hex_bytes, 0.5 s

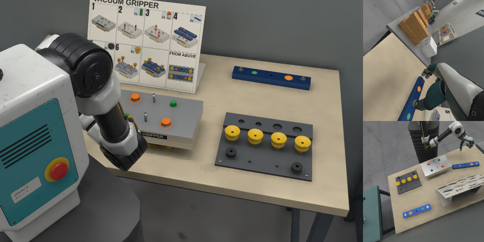R -428 786 1022, 5 94 34, -92 -9 39, 70, tips 15 4 124, 24 88 125, 7 90 125, -10 40 66, -21 39 59. Base. Camera 938, 0 68 73, 100 1 0

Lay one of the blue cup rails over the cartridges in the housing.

71F80D90B81B93FC584AD8007FD8007FF7FE8008007EF80080180080C7FF7FD809800800800
